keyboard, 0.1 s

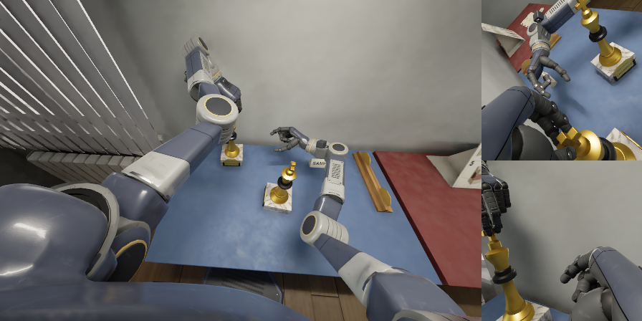R 149 516 482, -87 50 6, -15 -38 91, 39, tips 15 9 124, 15 84 125, 7 43 74, -10 40 66, -21 39 60. L -43 414 531, 0 100 0, -94 0 35, 8, tips 15 -33 124, 23 -60 126, 4 -54 124, -10 -41 57, -22 -41 51. Base. Head 16 53. Camera 1475, 0 81 59, 100 0 0

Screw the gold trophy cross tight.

R> x1 L> d1 s1 z3 thumb 0 1 1 index 0 -1 0 middle 1 -2 0
